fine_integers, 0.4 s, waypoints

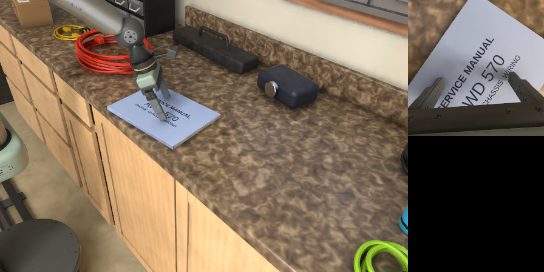R 476 -327 30, 26 -26 -93, -68 -73 2, 110. Camera 0 -986 552, 55 56 -62, 74 -67 4
47582,-32738,3041,27470,-10692,5082,11000

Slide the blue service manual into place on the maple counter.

47682,-33929,1724,27359,-10787,5181,11000
